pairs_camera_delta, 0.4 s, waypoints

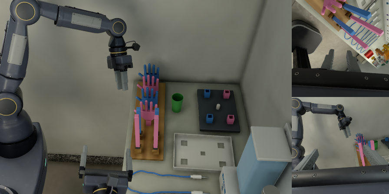R -110 156 876, -6 -68 73, 98 11 18, 110. L -91 -40 1196, 9 97 22, 58 13 -81, 30. Base. Camera 1112, -1 -68 -73

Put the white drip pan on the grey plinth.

R: position x=+0 y=+0 z=+0 | L: position x=+34 y=+10 z=+3 rotation rx=+27.6 ry=+17.7 rz=+0.5
